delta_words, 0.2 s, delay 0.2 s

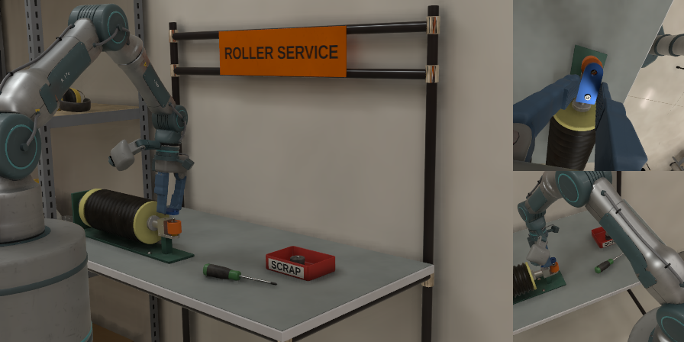R -265 433 1856, -11 99 -11, -70 -15 -70, 31. Base. Camera 573, 0 18 98, 100 2 0

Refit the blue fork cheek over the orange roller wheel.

R left 1 down 16 close 5 B500500500
